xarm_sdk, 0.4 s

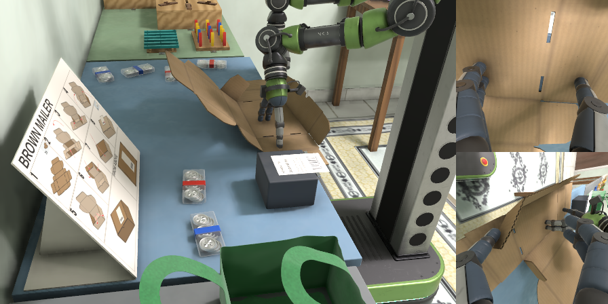R 365 -130 884, 2 76 -65, 2 65 76, 96, tips 0 -57 145, 12 56 146, -12 56 146. L 440 104 816, 2 0 -100, -7 100 0, 126, tips 0 75 145, 12 -74 146, -12 -74 147. Base. Camera 722 1138 1416, -13 -83 -54, -99 14 2
right.set_servo_cartesian([365.4, -130.2, 884.0, 130.8, -0.2, 178.5])
right.set_gripper_position(645)
right.move_thumb(0.0, -57.1, 145.3)
right.move_index(11.5, 55.7, 146.4)
right.move_middle(-11.5, 55.7, 146.4)
left.set_servo_cartesian([440.2, 103.9, 816.2, -179.8, 1.1, -175.7])
left.set_gripper_position(850)
left.move_thumb(0.0, 75.2, 145.5)
left.move_index(11.5, -74.3, 146.5)
left.move_middle(-11.5, -74.1, 146.8)
base.move(0.0, 0.0, 0.0)

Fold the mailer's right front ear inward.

right.set_servo_cartesian([388.0, -70.5, 899.3, 130.7, -0.1, 178.5])
right.set_gripper_position(643)
right.move_thumb(0.0, -57.1, 145.4)
right.move_index(11.5, 55.7, 147.0)
right.move_middle(-11.5, 55.7, 147.0)
left.set_servo_cartesian([438.1, 105.0, 807.7, -180.8, 0.9, -176.3])
left.set_gripper_position(791)
left.move_thumb(0.0, 70.3, 147.5)
left.move_index(11.5, -65.4, 149.9)
left.move_middle(-11.5, -70.5, 147.8)
